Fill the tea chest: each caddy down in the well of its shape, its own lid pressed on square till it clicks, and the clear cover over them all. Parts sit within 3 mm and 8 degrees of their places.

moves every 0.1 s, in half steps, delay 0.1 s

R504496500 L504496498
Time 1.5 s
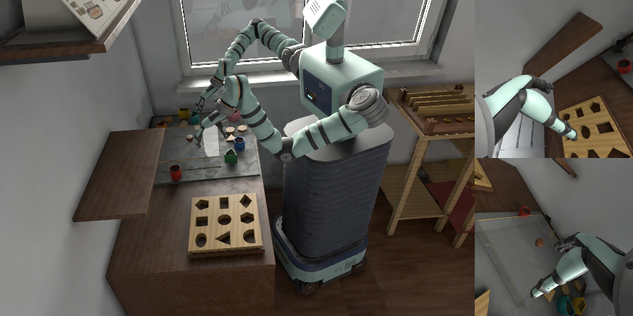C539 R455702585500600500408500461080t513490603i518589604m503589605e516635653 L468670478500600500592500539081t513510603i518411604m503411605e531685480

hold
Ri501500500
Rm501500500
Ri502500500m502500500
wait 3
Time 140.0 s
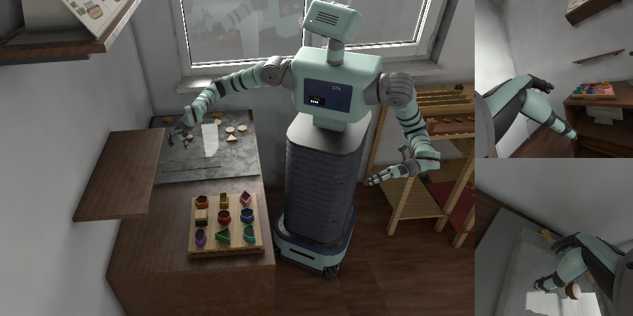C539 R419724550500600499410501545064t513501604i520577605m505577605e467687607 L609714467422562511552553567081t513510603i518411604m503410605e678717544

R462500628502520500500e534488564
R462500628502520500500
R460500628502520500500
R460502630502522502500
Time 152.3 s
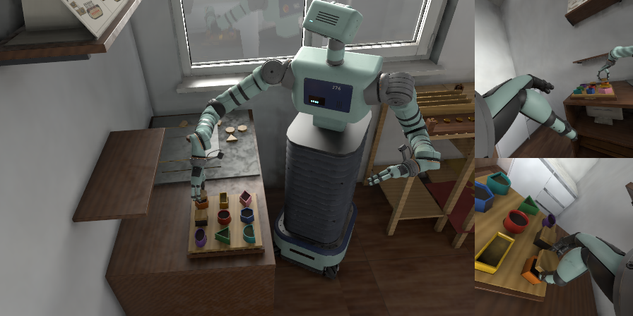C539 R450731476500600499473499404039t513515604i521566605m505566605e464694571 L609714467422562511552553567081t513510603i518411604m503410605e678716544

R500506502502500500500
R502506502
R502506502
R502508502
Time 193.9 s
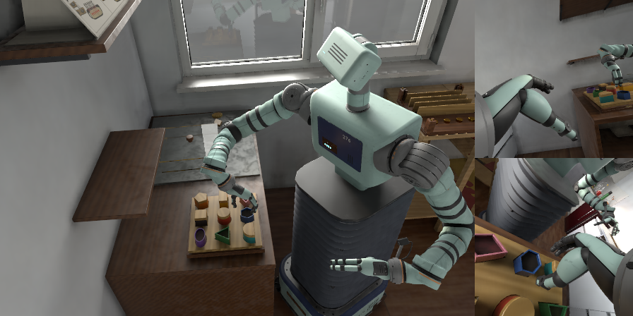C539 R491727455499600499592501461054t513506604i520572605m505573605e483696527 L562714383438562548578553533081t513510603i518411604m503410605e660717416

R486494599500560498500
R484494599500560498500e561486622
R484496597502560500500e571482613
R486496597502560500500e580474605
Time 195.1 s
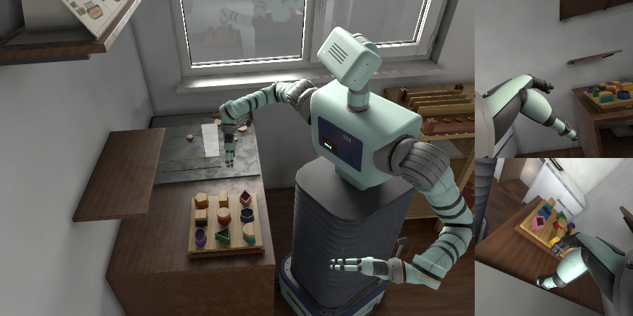C539 R480725520500600499478499402053t513506604i520572605m505573605e536686588 L562714383438562548578553533081t513510603i518411604m503410605e660717416

R486500597502560500500
R486500597502562500500
R484500599502562500500
R484500599502562500500
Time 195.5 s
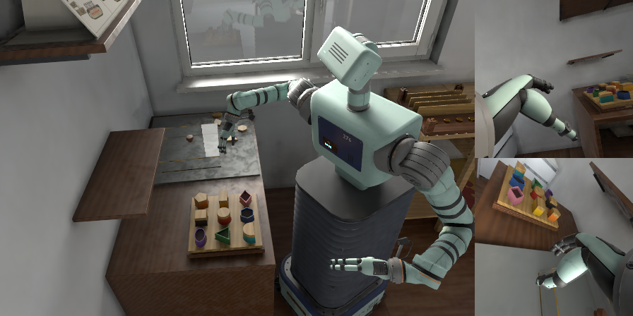C539 R476724541500600500437500423053t513506604i520572605m505573605e553685590 L562714383438562548578553533081t513510603i518411604m503410605e660717416

R486500597500562500500e541508490
R486502597500562500500e531510490
R484504597502560500500e520506493
R484502597502560500500e514506495
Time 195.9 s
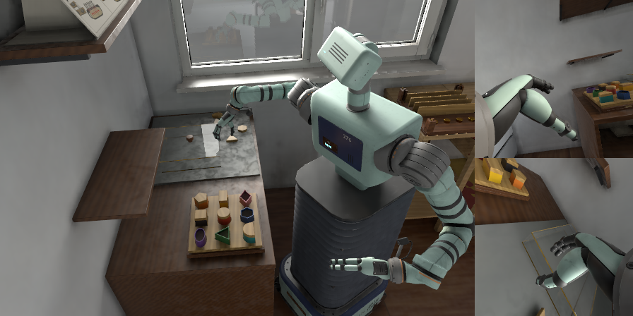C539 R472725563500600500409500459053t513506604i520572605m505573605e563686589 L562714383438562548578553533081t513510603i518411604m503410605e660717416

R486502599502562500500e508508495
R486504599502562500500e500508496
R484504597500562500500e490510497
R484504597500562500500e482514497
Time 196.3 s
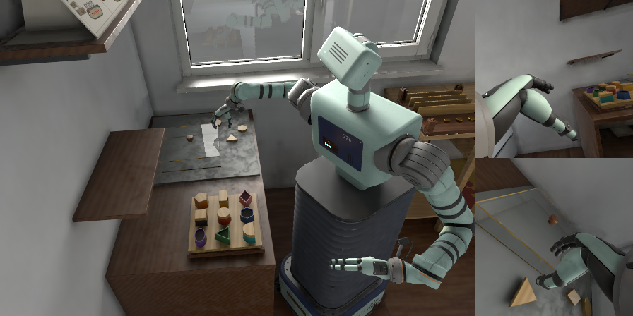C539 R468725585500600500400500504053t513506604i520572605m505573605e564686588 L562714383438562548578553533081t513510603i518411604m503410605e660717416

R486504597502562500500
R486508595502562498500
R486516597502562498500
R486520597502562500500
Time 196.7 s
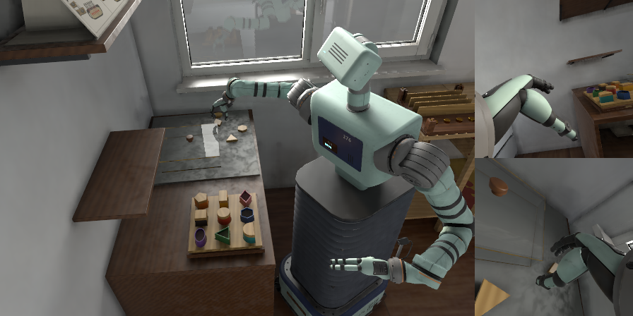C539 R464726606500600499413501549053t513506604i520572605m505573605e559688589 L562714384438562548578553533081t513510603i518411604m503410605e660717416

R486524595502562500500
R484526595502562498500
R486526595502562498500
R486526591502560500500
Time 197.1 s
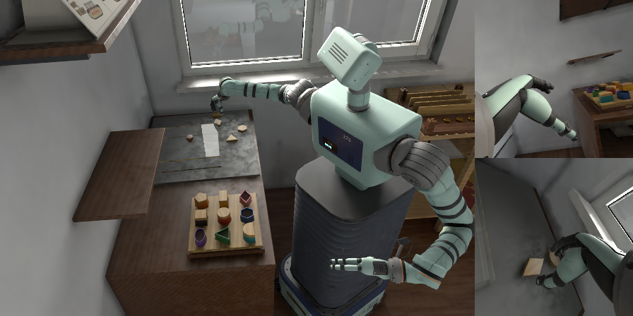C539 R460732628500600499444501583053t513506604i520572605m505573605e546690588 L562714384438562548578553533081t513510603i518411604m503410605e660717416

R487528581502552500500
R492530566504544498500
R497532542504530498500
R501532520502516498500
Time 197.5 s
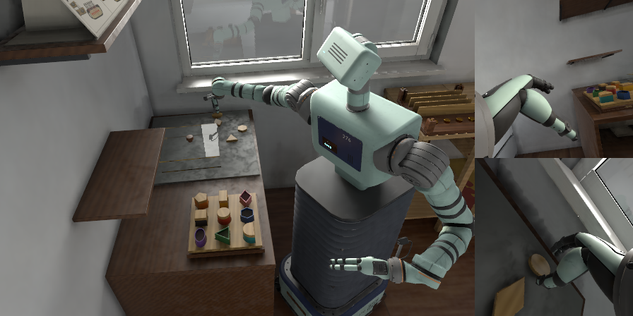C539 R457738645500600499478501597053t513506604i520572605m505573605e528689585 L562714384438562548578553533081t513510603i518411604m503410605e660717416

R502520506
hold
hold
hold
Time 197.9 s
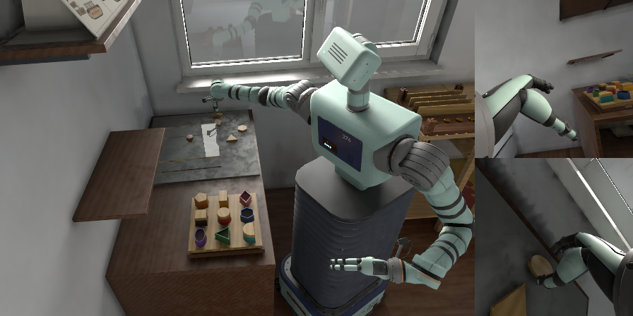C539 R457742647501600500482500598053t513506604i520572605m505573605e523688583 L562714383438562548578553533081t513510603i518411604m503410605e660717416

hold
R502498498
R502498496
R502498496
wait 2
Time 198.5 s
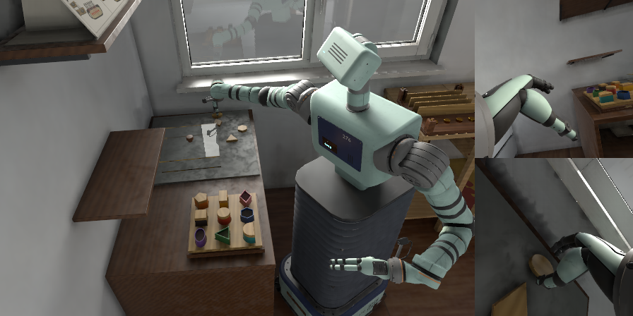C539 R457742646501600500482500598053t513506604i520572605m505573605e523689583 L562714384438562548578553533081t513510603i518411604m503410605e660717416

R502502498500500502500
R502508498
R502512498500502502500
R502516498
